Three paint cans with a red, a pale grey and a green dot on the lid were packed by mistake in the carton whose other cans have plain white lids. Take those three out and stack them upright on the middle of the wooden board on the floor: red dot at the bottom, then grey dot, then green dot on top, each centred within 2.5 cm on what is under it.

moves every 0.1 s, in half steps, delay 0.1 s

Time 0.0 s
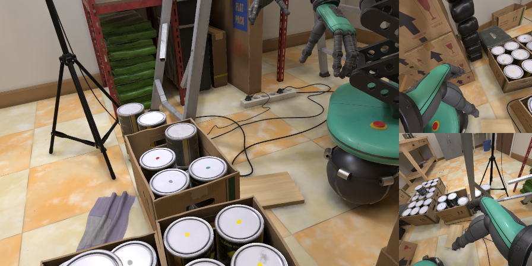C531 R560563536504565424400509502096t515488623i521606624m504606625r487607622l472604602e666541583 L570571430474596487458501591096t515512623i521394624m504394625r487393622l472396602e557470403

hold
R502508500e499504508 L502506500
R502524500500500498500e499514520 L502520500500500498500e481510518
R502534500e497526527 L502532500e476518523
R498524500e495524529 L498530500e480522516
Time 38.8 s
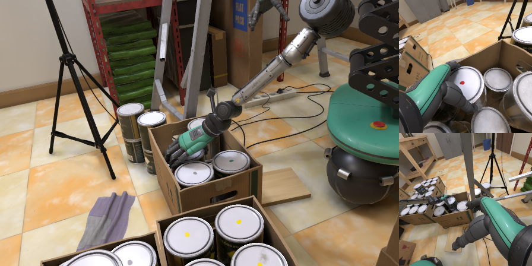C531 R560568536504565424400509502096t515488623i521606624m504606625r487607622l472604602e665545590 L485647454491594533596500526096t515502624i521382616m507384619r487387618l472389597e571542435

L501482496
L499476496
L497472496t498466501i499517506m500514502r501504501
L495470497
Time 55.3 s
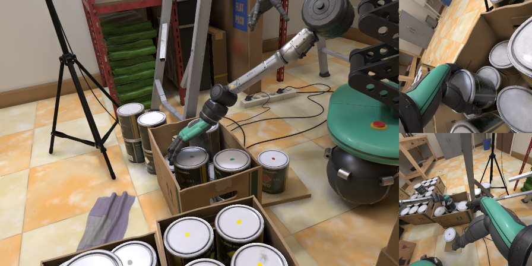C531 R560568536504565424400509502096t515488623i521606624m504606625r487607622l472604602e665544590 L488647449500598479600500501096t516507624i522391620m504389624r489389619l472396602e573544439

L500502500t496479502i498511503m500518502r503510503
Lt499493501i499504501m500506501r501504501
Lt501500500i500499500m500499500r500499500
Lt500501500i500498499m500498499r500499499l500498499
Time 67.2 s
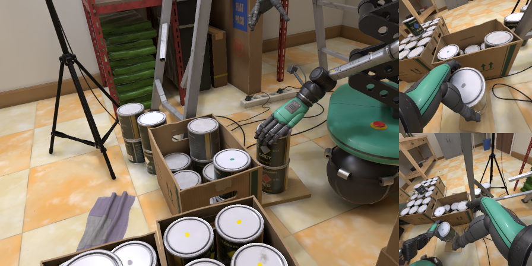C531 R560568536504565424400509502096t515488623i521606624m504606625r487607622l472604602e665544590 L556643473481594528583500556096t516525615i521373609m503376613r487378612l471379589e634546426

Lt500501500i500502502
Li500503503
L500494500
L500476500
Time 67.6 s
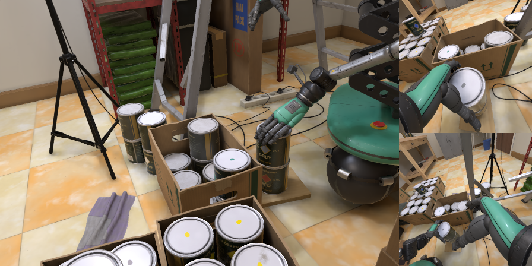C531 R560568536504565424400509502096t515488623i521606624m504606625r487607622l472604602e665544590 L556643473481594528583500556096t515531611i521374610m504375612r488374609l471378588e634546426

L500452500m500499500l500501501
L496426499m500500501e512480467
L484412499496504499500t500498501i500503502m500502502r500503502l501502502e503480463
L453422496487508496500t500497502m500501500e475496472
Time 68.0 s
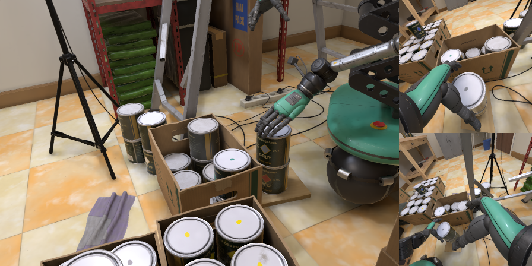C531 R560568536504565424400509502096t515488623i521606624m504606625r487607622l472604602e665544590 L555633473481594528583500556096t515531612i521375611m504374613r488374609l471379589e636544422

L419444490479512494500t500489506i500506503m500503501r500505504l501503503e443514486
L396468488474516492500t500496502i500503502m500504503e416526499
L388486488472516493500i500501501m500501501l500503503e406528511
L388496486471516495500t500490505i500506503m500503501e404524519
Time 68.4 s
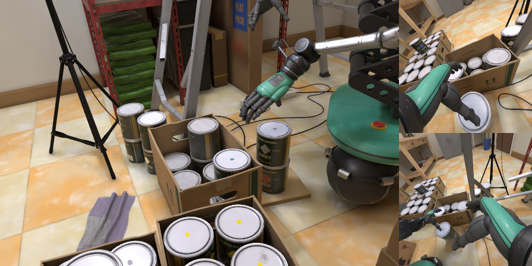C531 R560568536504565424400509502096t515488623i521606624m504606625r487607622l472604602e665544590 L541621471486598516587504549096t515524616i521381615m504378614r488379613l472382591e626545418

L390500485473516497500t500501500i500501502m500502502l500501501e407518525
L396510486479512498500i500500501e416512527
L410524488488506500500t500505498m500499500e428510531
L442538492494502501500t500487505i500508503m500505502
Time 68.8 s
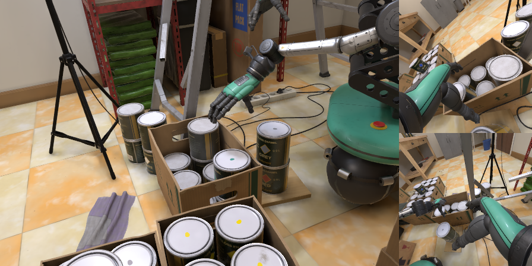C531 R560568536504565424400509502096t515488623i521606624m504606625r487607622l472604602e665544590 L518622467491600499592509538096t515523616i521382617m504380617r488380613l472384593e606549423

L473542497t500501500i500500499m500500501
L492528499i500498499
L498510500m500498499
Lt500503498
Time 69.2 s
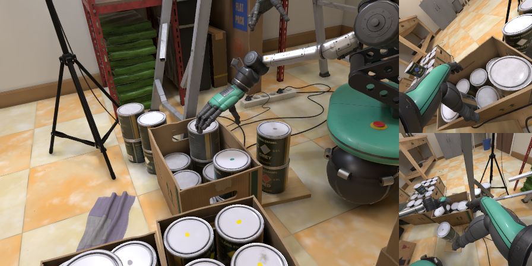C531 R560568536504565424400509502096t515488623i521606624m504606625r487607622l472604602e665544590 L509629466491599496593510536096t515522617i521383617m504381618r488380613l472384593e600551428

hold
L502504500
L500524500
L500546500
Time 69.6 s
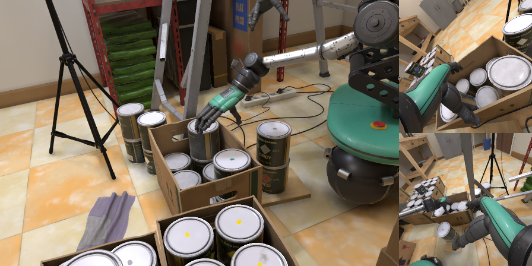C531 R560568536504565424400509502096t515488623i521606624m504606625r487607622l472604602e665544590 L509631466490599497593510537096t515525615i521381616m504381617r488380613l472384593e600551429

L500556502
L502558502
L500558502500502500500
L500556500
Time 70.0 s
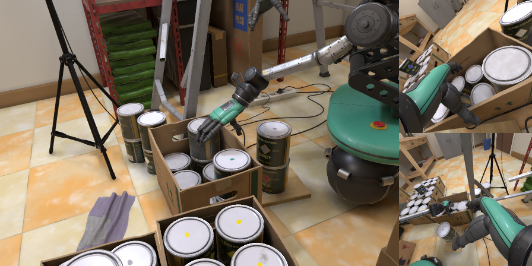C531 R560568536504565424400509502096t515488623i521606624m504606625r487607622l472604602e665544590 L510643466491599497593510536096t515525615i521381616m504381617r488380613l472384593e597552434

L500534502
hold
hold
hold
L489496494498498500500
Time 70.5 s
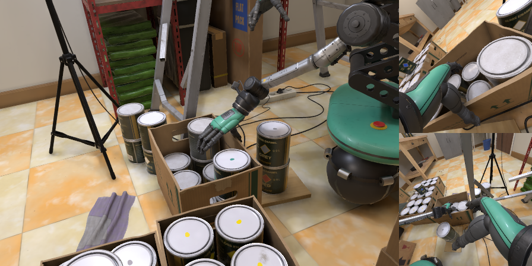C531 R560568536504565424400509502096t515488623i521606624m504606625r487607622l472604602e665544590 L510649467490599497593510536096t515525615i521381616m504381617r488380613l472384593e595553439

L477494488
L471492487
L465488486
L460488483
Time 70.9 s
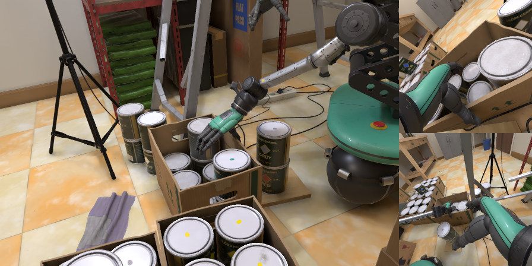C531 R560568536504565424400509502096t515488623i521606624m504606625r487607622l472604602e665545590 L508649466491599496593510536096t516526615i521381616m504381617r488380613l472384593e594552440

L454488480
L454490480500498500500
L460492483t497498501
L465494484
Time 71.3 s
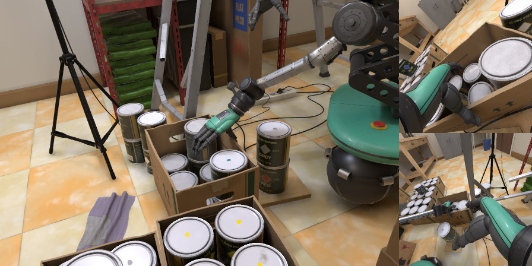C531 R560568536504565424400509502096t515488623i521606624m504606625r487607622l472604602e665545590 L505648465489599495593512536096t517526615i521381616m504381617r488380613l472384593e592552440

L465494484t496498501
L462492482
L462494480t496497501
L462494480t496497501
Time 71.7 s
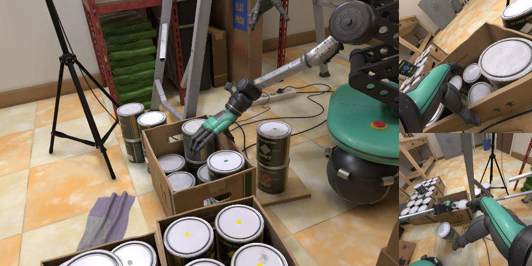C531 R560568536504565424400509502096t515488623i521606624m504606625r487607622l472604602e665544590 L503648464489599495593512536096t517526615i521381616m504381617r488380613l472384593e590552441

L462494480t495497501
L460492481
L460494481
L460494481t495497501
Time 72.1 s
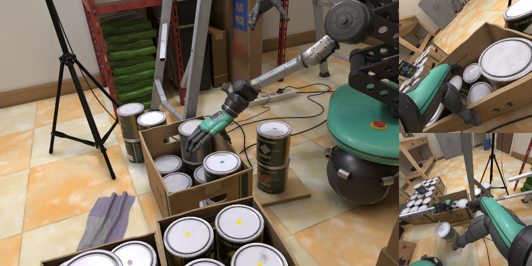C531 R560568536504565424400509502096t515488623i521606624m504606625r487607622l472604602e665544590 L500648463489599495592512536096t516526615i521381616m504381617r488380613l472384593e588551442

L460492479
L462492478
L462492478t495497502
L462494480
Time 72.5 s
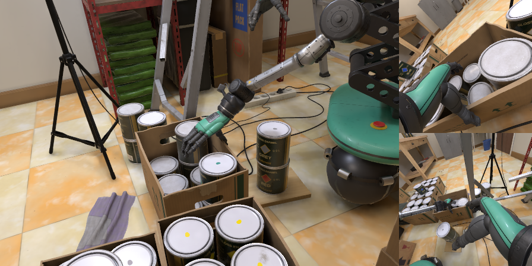C531 R560568536504565424400509502096t515488623i521606624m504606625r487607622l472604602e665544590 L497648462489599495592512536096t516526615i521381616m504381617r488380613l472384593e585550443

L462494480
L460494481
L460494479
L460494481t497495502
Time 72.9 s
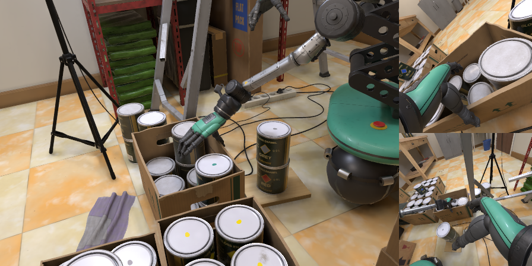C531 R560568536504565424400509502096t515488623i521606624m504606625r487607622l472604602e665544590 L494648461489599496592512536096t514527615i521381616m504381617r488380613l472384593e582549444

L462494480
L464494480
L466494482
L481496487t496495502
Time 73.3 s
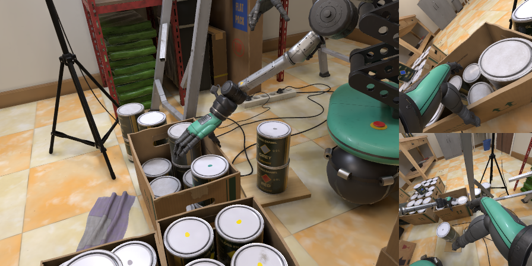C531 R560568536504565424400509502096t515488623i521606624m504606625r487607622l472604602e665544590 L491648460489599496592512536096t515526615i521381616m504381617r488380613l472384593e579548446

L499498494
L512502500
L521504504
L519504505
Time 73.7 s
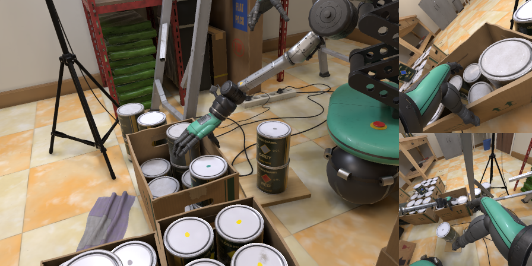C531 R560568536504565424400509502096t515488623i521606624m504606625r487607622l472604602e665544590 L491648459489599495592512537096t513524616i521381616m504381617r488380613l472384593e580548445

L509500504t502501499
Lt503503499
hold
L500496500t502502499
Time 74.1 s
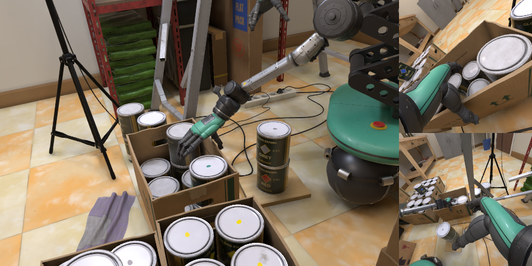C531 R560568536504565424400509502096t515488623i521606624m504606625r487607622l472604602e665544590 L494648460490599495592511536096t513523616i521381616m504381617r488380613l472384593e582549444

R498498498 L498478498e506500477
L498458498
L500436500
L501422496500502500500t500502499i500499499m500499499r500499499l500499499
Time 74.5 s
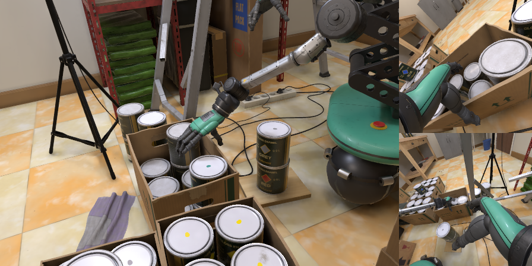C531 R560568536504565424400509502096t515488623i521606624m504606625r487607622l472604602e665544590 L493644460490599496592511537096t515525615i521381616m504381617r488380613l472384593e584549440

L501416473502508498500
L505424448503514493500t500503498i500497498m500498498r500498498l500498498
L507448424503518491500m500498499
L506476408504522491500m500498499r500498499e501452406
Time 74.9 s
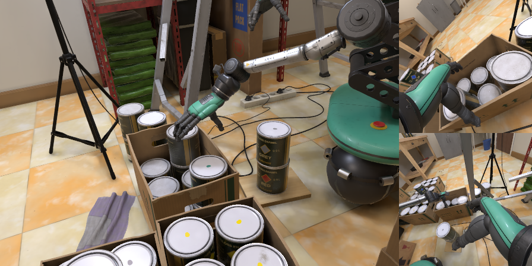C531 R560568536504565424400509502096t515488623i521606624m504606625r487607622l472604602e665545590 L494628455492600497594509532096t515527614i521380615m504379616r488379612l472383592e590547425

L506492399504524489500t500502499l500499499
L506496397503522491500
R502500500 L508506407501516494500
L508518419501508496500
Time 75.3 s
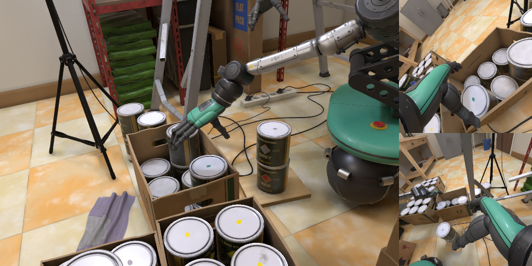C531 R560568536504565424400509502096t515488623i521606624m504606625r487607622l472604602e665544590 L496625435498600500599502516096t515528614i521378614m504378615r487377611l471381591e590537408

L505532448
L501538473
L501526492500500500500
hold
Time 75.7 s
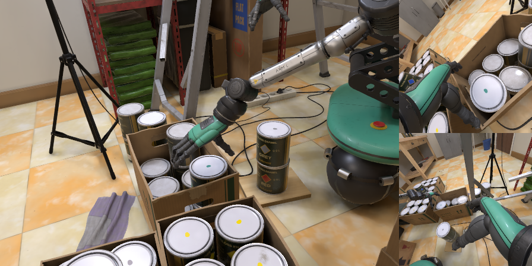C531 R560568536504565424400509502096t515488623i521606624m504606625r487607622l472604602e665544590 L497631423500600501599500513096t515529613i521378614m504378615r487377611l471381590e588534405

hold
hold
hold
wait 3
L496508501500506500500
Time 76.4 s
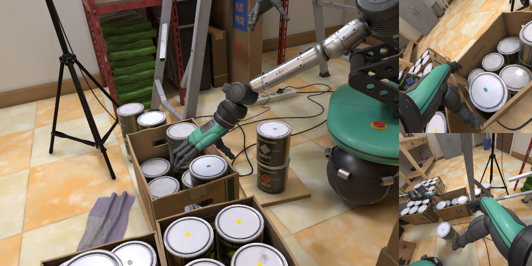C531 R560568536504565424400509502096t515488623i521606624m504606625r487607622l472604602e665544590 L497632423500600500599500512096t515529613i521378614m504378615r487377611l471381590e588535406

L492518501500510500500
L492524501500512500500
L494526501500512500500
L496526501
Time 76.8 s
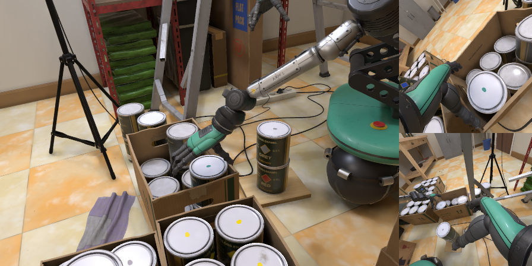C531 R560568536504565424400509502096t515488623i521606624m504606625r487607622l472604602e665544590 L496636423501600500600499505096t515529613i521378614m504378615r487377611l471381590e585535408

L498530500
L502532500
L500532500
L500530500
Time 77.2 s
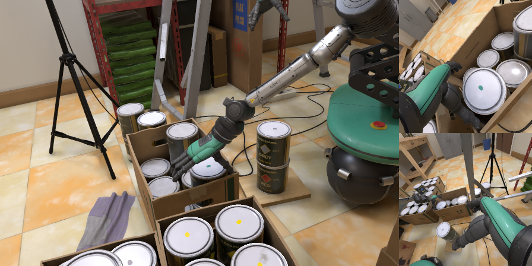C531 R560568536504565424400509502096t515488623i521606624m504606625r487607622l472604602e665544590 L496643423501600500600499503096t515529613i521378614m504378615r487377611l471381590e582537412

L500526500
L500516500
hold
L500500500
